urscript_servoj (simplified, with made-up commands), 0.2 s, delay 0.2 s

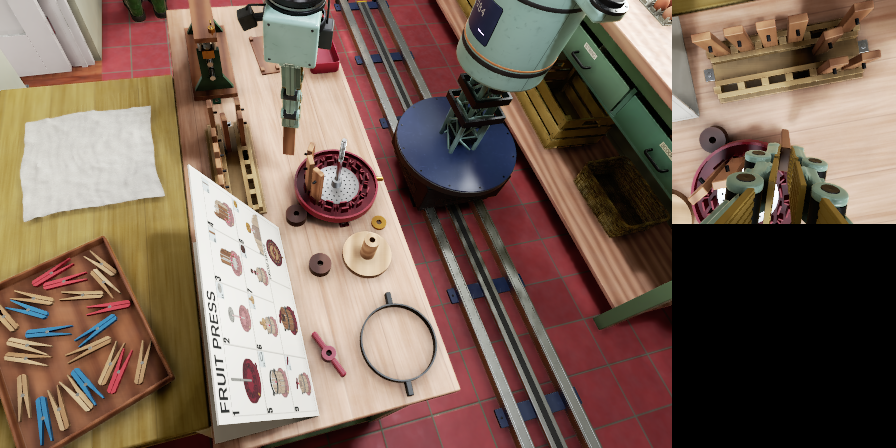R joints -26 45 98 0 36 45, 760 361 189, 1 0 -100, -32 -95 -1, 9. Torso joints 143. Camera 889 944 816, -21 -45 -87, -96 25 11
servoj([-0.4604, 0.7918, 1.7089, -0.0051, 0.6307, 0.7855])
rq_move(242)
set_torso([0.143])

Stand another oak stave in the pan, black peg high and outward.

servoj([-0.5098, 0.7612, 1.7909, -0.0084, 0.5923, 0.2370])
rq_move(254)
